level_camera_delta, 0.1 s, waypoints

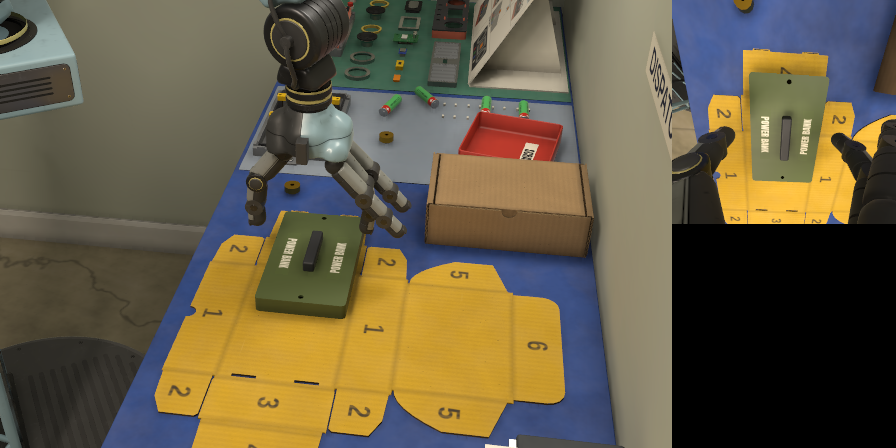R -35 712 1060, 1 100 0, 99 -1 -15, 132, tips 0 -79 176, 30 123 159, 0 76 179, -30 122 160. Base. Camera 1610, 0 57 82, 100 0 0

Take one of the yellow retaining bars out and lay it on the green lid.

R498494533500498501501t500501500i500502499m500500500r500504496 B501500500
